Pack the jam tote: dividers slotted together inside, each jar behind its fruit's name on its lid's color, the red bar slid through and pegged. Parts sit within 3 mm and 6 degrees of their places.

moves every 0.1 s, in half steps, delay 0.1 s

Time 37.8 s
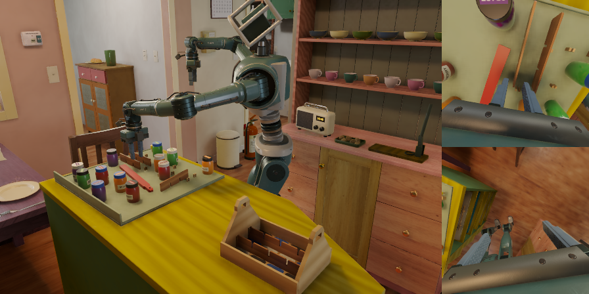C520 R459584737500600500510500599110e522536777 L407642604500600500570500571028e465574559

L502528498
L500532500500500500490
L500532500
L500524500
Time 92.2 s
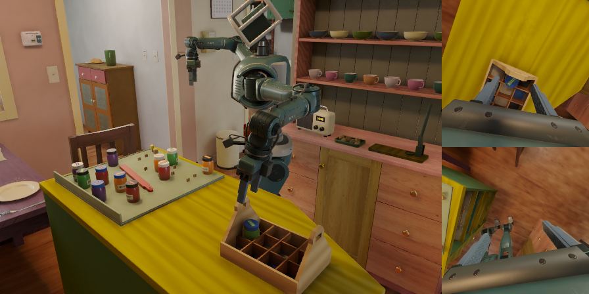C520 R459584737500600500510500599110e522536777 L514616470482598511555500584066e567562524

L429494583498514496500
L427506585498516496500
L427510583498516498500
L427512587498518498500
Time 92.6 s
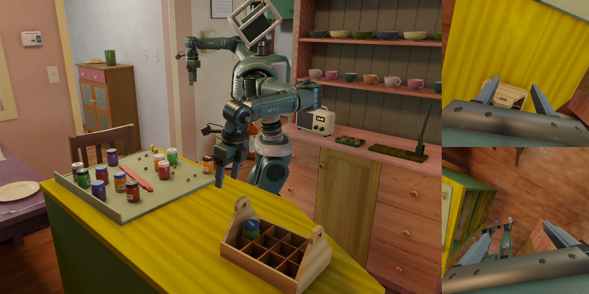C520 R459584737500600500510500599110e522536777 L500615487486598511563500578066e568559525

L431512589498518498500
L433512591498518496500
L437512590498516496500
L439512592498516498500
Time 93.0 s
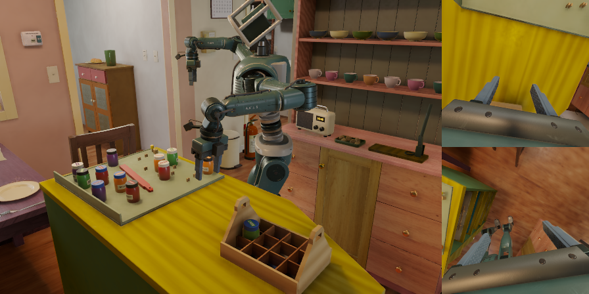C520 R459584737500600500510500599110e522536777 L484618508490599510573500568066e562558522

L442514594498516498500
L444514598498518498500
L446512598498516498500
L450512600498516498500
